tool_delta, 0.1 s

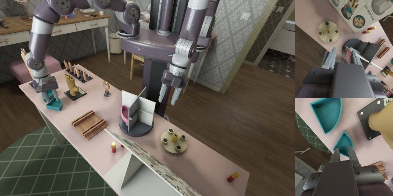R -463 562 584, 0 100 0, 86 0 52, 30. L 122 410 463, -17 94 -29, -98 -16 7, 46. Base. Camera 618, 6 66 75, 100 -9 0

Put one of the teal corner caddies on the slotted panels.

R500519489500500500500 B500500500
